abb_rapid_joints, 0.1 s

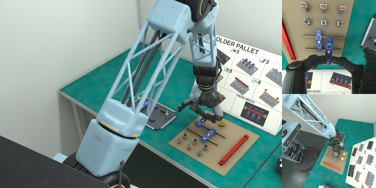R joints 15 40 15 111 -21 23 -63, 715 -33 66, 15 2 -99, 22 97 5, 9, tips 0 -19 157, 30 110 168, 0 13 160, -30 111 168. Torso joints 497. Camera -319 -404 1022, 67 43 -61, 50 -86 -6
MoveAbsJ [15.5,39.6,15.1,111.3,-21.0,22.5,-62.8], vmax, fine, tool0;
g_MoveTo 8.9;
Set_thumb [0.0,-18.9,157.5];
Set_index [30.3,109.9,167.9];
Set_middle [0.0,13.4,159.8];
Set_ring [-30.3,110.8,167.8];
Set_torso [496.7];

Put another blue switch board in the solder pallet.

MoveAbsJ [8.4,40.4,14.7,109.1,-19.8,26.3,-57.5], vmax, fine, tool0;
g_MoveTo 5.4;
Set_thumb [0.0,-17.3,156.7];
Set_index [30.3,110.0,167.8];
Set_middle [0.0,10.7,158.1];
Set_ring [-30.3,110.5,168.0];
